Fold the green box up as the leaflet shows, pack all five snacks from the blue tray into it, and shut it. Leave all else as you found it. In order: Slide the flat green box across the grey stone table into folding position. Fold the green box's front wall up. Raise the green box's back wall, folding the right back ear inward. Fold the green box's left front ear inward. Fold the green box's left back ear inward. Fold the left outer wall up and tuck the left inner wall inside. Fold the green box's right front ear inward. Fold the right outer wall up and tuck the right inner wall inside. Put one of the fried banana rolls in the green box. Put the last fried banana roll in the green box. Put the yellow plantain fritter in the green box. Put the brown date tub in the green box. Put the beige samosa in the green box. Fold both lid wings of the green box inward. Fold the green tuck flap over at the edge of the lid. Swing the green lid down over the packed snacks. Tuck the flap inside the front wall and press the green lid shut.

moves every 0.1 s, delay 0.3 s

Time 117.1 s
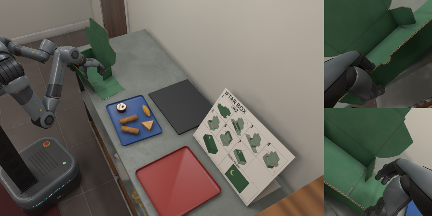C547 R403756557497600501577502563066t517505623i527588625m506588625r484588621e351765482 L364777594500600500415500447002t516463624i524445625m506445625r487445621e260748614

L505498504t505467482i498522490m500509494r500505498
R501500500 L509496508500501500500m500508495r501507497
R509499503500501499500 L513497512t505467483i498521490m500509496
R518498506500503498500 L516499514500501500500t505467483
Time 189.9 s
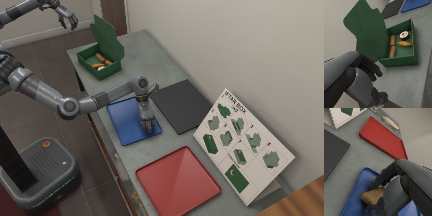C547 R484777483500600499528499404046t517510623i525561625m506583624r486561621e394732467 L350739653500600500402500521036t517479623i526427625m506427624r485427621e248719633

Rt500511500m500498500
Ri500496499r500501500
Rt501506500m500497500r500497499
Rm500498500r500496499
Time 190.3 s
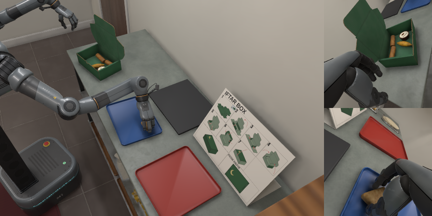C547 R484777483500600499528499404041t516514624i525561624m506582624r486566621e394732467 L350739653500600500402500521036t517479623i526427625m506427624r485427621e248719633

Rm500499500
hold
hold
R500485500
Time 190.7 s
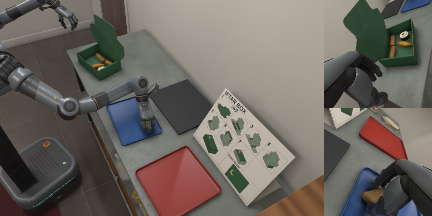C547 R484777483500600499528499404040t517514624i525560624m506581624r486564621e394732467 L350739653500600500402500521036t517479623i526427625m506427624r485427621e248719633

R499469501500499500500m500499500
R497456504500498500500
R493454510500495501500r500499500
R486465522500490500500t500506499i500495499e500494491
R478483533500485500500t500507499r500498500
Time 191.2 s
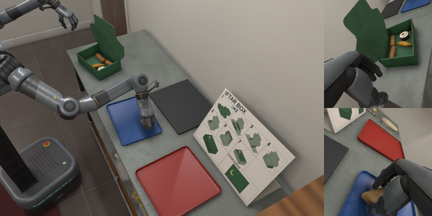C547 R483768483500600499529499404040t517514624i525560624m506581624r486564621e395729466 L351739653500600500402500521036t517479623i526427625m506427624r485427621e248719633

R475493538500482501500
R475496539500481501500
R475498540500481501500
R475498539501482501500e497504499
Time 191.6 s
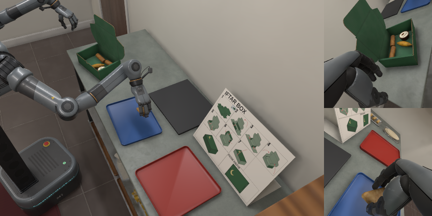C547 R476756494501600499545499411040t517514624i525560625m506580625r486564621e394729462 L350739653500600500402500521036t517479623i526427625m506427624r485427621e248719633

R474497539501482501500
R474496539500481501500
R474497539500481501500
R475497539501481500500
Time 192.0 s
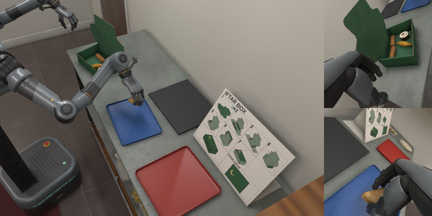C547 R465754511501600500568499427040t517514624i525560625m506580625r486564621e392732462 L350739653500600500402500521036t517479623i526427625m506427624r485427621e248719633

R475497539501482500500e502501507
R475497539500482501500e504500509
R475497539500481501500e504500511
R475497539501481501500e503501512
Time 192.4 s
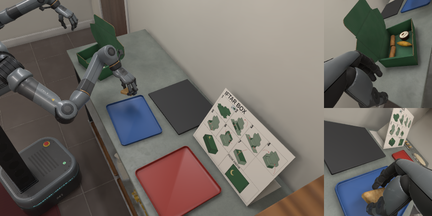C547 R454753528501600500586499449040t517514624i525560625m506580625r486564621e392733464 L350739653500600500402500521036t517479623i526427625m506427624r485427621e248719633

R475497539501482500500e504501513
R475497538500482500500
R475497539500481501500
R475496539501482501500
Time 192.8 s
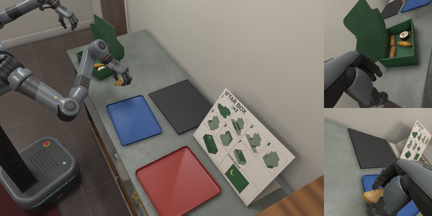C547 R443751545501600500597499474040t517514624i525560625m506580625r486564621e394733469 L350739653500600500402500521036t517479623i526427625m506427624r485427621e248719633

R474496539501482500500
R474497539501481500500
R472498540500482501500e504498521
R470499541500483501500
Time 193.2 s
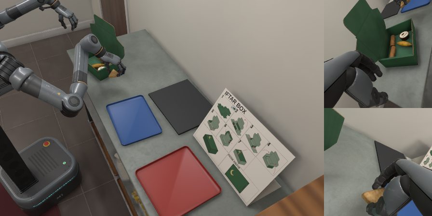C547 R432750562501600500600499502040t517514624i525560625m506580625r486564621e396734478 L350739653500600500402500521036t517479623i526427625m506427624r485427621e248719633

R468500541501484500500
R466502541501485500500
R464502541500485500500
R464502542500485501500e498499532
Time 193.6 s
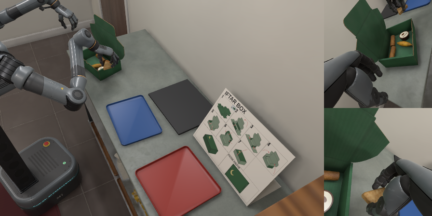C547 R419749580501600499596500528040t517514624i525560625m506580625r486564621e396734489 L350739653500600500402500521036t517479623i526427625m506427624r485427621e248719633

R464502541501486501500e497497532
R465502541501486500500
R465503541501486500500
R466506539501487500500
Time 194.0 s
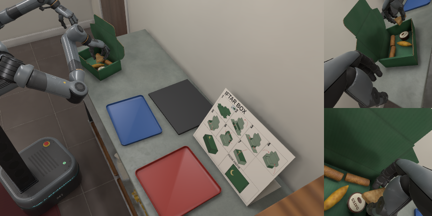C547 R404750598500600499587500549040t517514623i525560625m506580625r486564621e395734503 L350739653500600500402500521036t517479623i526427625m506427624r485427621e248719633

R475522529500490500500
R484539517500494501500
R494548506501497501500e493513494
R499549501e494512490
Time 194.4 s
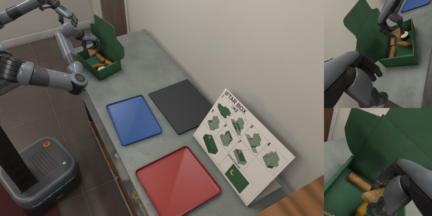C547 R389753615501600500576499565039t517514623i525560625m506580625r486564621e391734515 L350739653500600500402500521036t517479623i526427625m506427624r485427621e248719633

R501540498e495510491
R500527498
R500514499
R501504500
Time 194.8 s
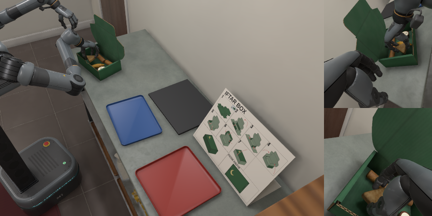C547 R386773618500600500573500569039t517514623i525560625m506580625r486564621e388739513 L351739653500600500402500521036t517479623i526427625m506427624r485427621e248719633

hold
hold
R500500500
hold
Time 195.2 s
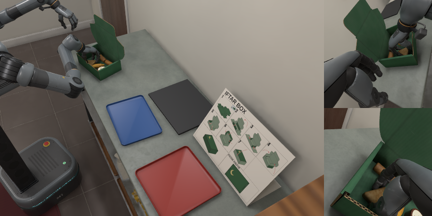C547 R386777618500600501573499568039t517514623i525559625m506580625r486563621e387740512 L350739652501600500402501521036t517479623i526427625m506427624r485427621e248719633

hold
hold
R500500500
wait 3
Rt500505500i500498500 L506498499502507500500t500503500i500497500m500497500r500496500
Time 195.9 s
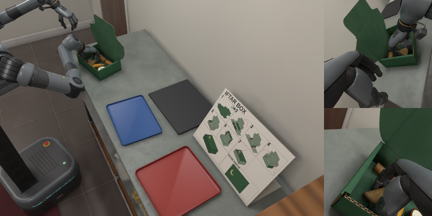C547 R386777618500600500573500568039t517514623i525559625m506580625r486563621e387740512 L350739653501600500402500521036t517479623i526427625m506427624r485427621e248719633

R500499500t500501500i500499500r500499500 L511496497505514500500t500509500i501492500m500491500r499491500
R501495500t500499500i500501500m500501500r500501500 L514494496506517500500t500512500i501489500m500489500r499488500
R502488499t500499500m500502500r500502500 L514494496506517500500
R501473499t500498500i500502500m500503500r500502500 L514494496506516500500m500496500
R500459500t500501500i500499500m500499500r500499500 L513495496506516500500r500499500
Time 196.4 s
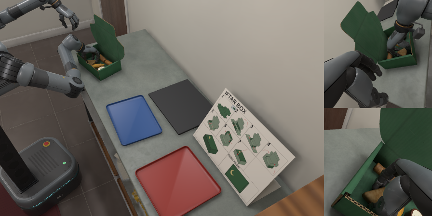C547 R386777618500600500573500568040t517513624i525560625m506580625r486564621e388739512 L353738652501600505406499534047t517485623i526422625m506421625r485421621e253718634

R501452500499498499500t500497500i500503500m500503500r500503500 L512494496506517500500
R503451498499495499500t500493500i501513500m500508500r499511500e512481507 L513494496506517500500
R507463496498490498500i502520500m500509500r498518500 L514495497506516500500
R511478495498485497500t500497500i502520500m500504500r499515500 L514495496506516500500
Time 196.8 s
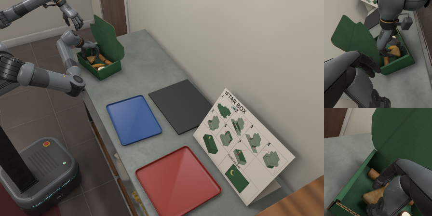C547 R386763618500600501573499569043t517512624i525561625m506582625r486565621e390736514 L359735651503599513418495556060t516492623i527416625m506415624r484415621e262715635

R512488494498483496500t500501500m500499500r499510500 L513494496506517499500
R512491494498482496500t500502500m500497500 L513495497505517499500
R511493494497482497500m500496500 L513495497505516500500
R512493494497482497500t500501500 L513494497506516500500
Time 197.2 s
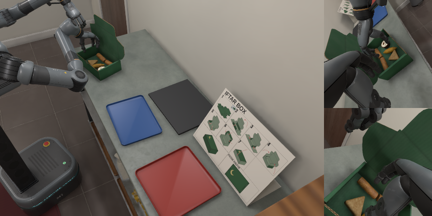C547 R390749616505600499560498580063t516506624i527582625m506590625r484583621e395729512 L366733650508598520434490575060t516492623i527416625m506415624r484415621e270712635

R512493494498483496500 L513495496506516500500
R511493494498483496500 L513494496506516500500
R511493494498482497500 L512494497506517500500
R512493494498482497500 L513495497506517499500
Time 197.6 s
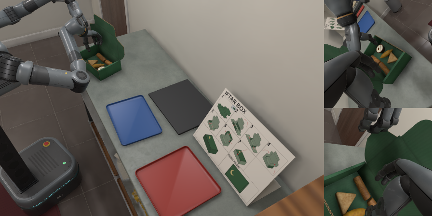C547 R395746614511599497536499593061t517508624i527585625m506586625r484585621e399725506 L372731649514596525455483588060t516492623i527416625m506415624r484415621e279708634

R512493494498483496500 L513495497506516499500
R512494493497483496500 L513495497506516500500
R511493493497483497500 L513494497506516500500
R512493494498483497500 L513494497506517500500
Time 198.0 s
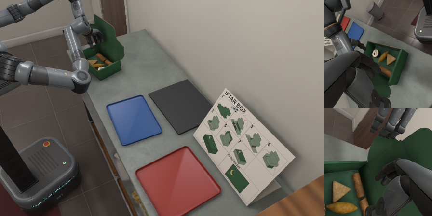C547 R400743611518598498510500600061t517508624i527585625m506586625r484585621e402721502 L378728647522593529478476594060t516492623i527416625m506415624r484415621e287703632

R511493494498482497500 L512495497506517500500
R512493493498482496500 L511495497505515499500
R512493494498482496500 L507497498503509499500
R511493494497483497500
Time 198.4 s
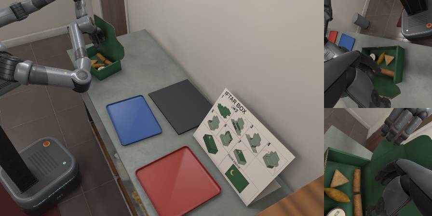C547 R405740609524597500484504599061t517508624i527585625m506586625r484585621e405717499 L384726646529591531502467594060t516492623i527416625m506415624r484415621e295698628

R511493494497483497500 L500500501501500500500
R512493494498482496500
R512493493498482496500
R512493493497483496500
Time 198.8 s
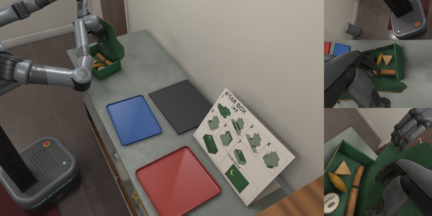C547 R411737606528596504458509591061t517508624i527585625m506586625r484585621e406713498 L386725645534589531513464592060t516492623i527416625m506415624r484415621e297697627

R512493493497483496500
R512493493498482497500
R512494493498482497500
R512493494497483496500
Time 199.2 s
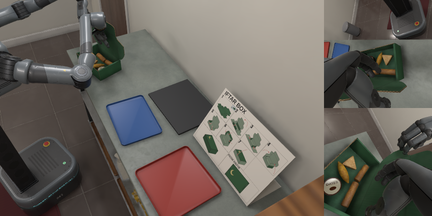C547 R416734603533594509437515576061t517508624i527585625m506586625r484585621e407709498 L386725645533589531513463592060t516492623i527416625m506415624r484415621e297697627

R512492494497483496500
R512493493497482496500
R512493493498483496500
R512493494498483496500
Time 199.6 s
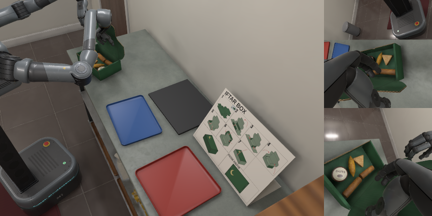C547 R421732601535593515421520559061t517508624i527585625m506586625r484585621e407707500 L386725646533589531512463592060t516492623i527416625m506415624r484415621e297697627

R512493493497482496500
R512493493497482496500
R512493494497483497500
R512493494497483497500
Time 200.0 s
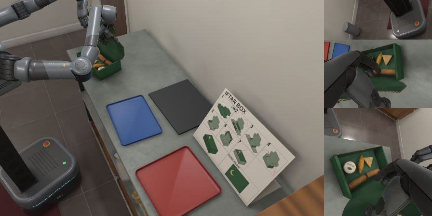C547 R427728598535591522409528532061t517508624i527585625m506586625r484585621e408702503 L386725646533589531512463592060t516492623i527416625m506415624r484415621e297697627

R512493493498483496500
R511493493498484496500e500489505
R507495496498490497500
R502498499499497499500
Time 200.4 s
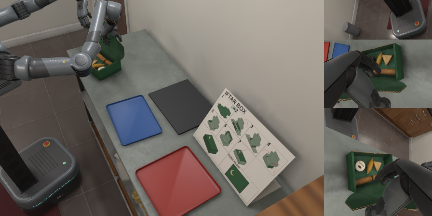C547 R432725595534590528406533506061t517508624i527585625m506586625r484585621e407699507 L386725646533589531512463592060t516492623i527416625m506415624r484415621e297697627

R500500500
hold
R500502500 L500502500
R502513503 L503513501
